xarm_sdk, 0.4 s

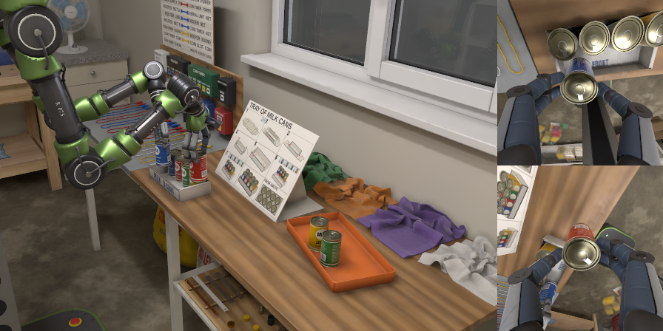R 512 -219 1001, 0 0 -100, -85 -53 0, 46, tips 0 -32 145, 12 31 146, -12 32 146. L 519 49 952, 0 0 -100, -24 -97 0, 46, tips 0 32 145, 12 -31 146, -12 -32 147. Base. Camera -205 -1528 1638, 52 75 -41, 83 -56 1
right.set_servo_cartesian([512.5, -219.4, 1000.8, -179.9, 0.1, -58.3])
right.set_gripper_position(310)
right.move_thumb(0.0, -31.5, 144.8)
right.move_index(11.5, 31.4, 146.3)
right.move_middle(-11.5, 31.9, 146.4)
left.set_servo_cartesian([518.5, 48.6, 952.4, -179.8, 0.1, -14.0])
left.set_gripper_position(308)
left.move_thumb(0.0, 31.6, 144.8)
left.move_index(11.5, -30.7, 146.4)
left.move_middle(-11.5, -31.8, 146.5)
base.move(0.0, 0.0, 0.0)

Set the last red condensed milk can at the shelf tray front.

right.set_servo_cartesian([512.6, -219.2, 1001.2, -179.9, 0.1, -58.3])
right.set_gripper_position(211)
right.move_thumb(0.0, -15.1, 140.0)
right.move_index(11.5, 16.8, 143.2)
right.move_middle(-11.5, 16.1, 142.6)
left.set_servo_cartesian([515.8, 61.5, 919.7, -179.8, -0.1, -13.9])
left.set_gripper_position(210)
left.move_thumb(0.0, 14.6, 140.6)
left.move_index(11.5, -16.3, 143.4)
left.move_middle(-11.5, -16.0, 142.6)
